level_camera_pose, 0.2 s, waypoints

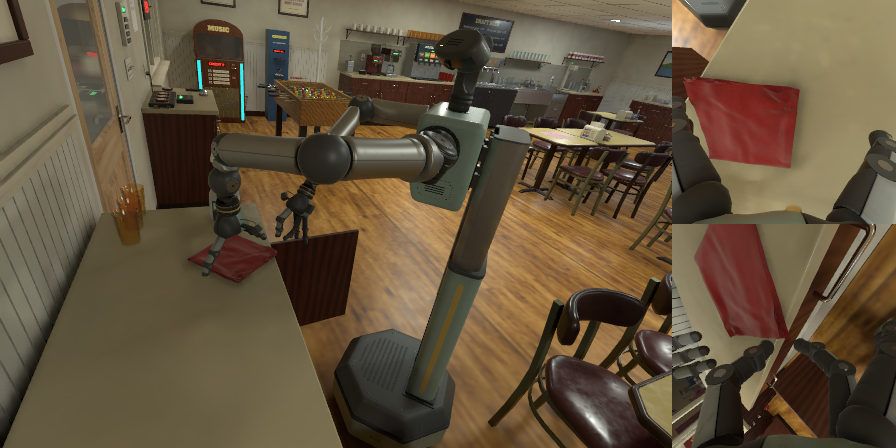R -111 610 967, -39 79 -47, 52 62 59, 22, tips 0 -21 145, 23 102 129, 0 19 147, -23 103 129. L -223 579 783, 4 100 7, -47 8 -88, 126, tips 0 102 126, 23 -102 129, 0 -102 129, -23 -102 129. Camera 1562, 5 49 87, 99 -11 0
R472653492461579453552562559022t500500500i500500500m500500500r500500500 L444645446504600507453508412126t500500500i500500500m500500500r500500500

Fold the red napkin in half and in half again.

R474652494460578451552563558022m500501500 L443646449504600506446507416126t500501499m500499500
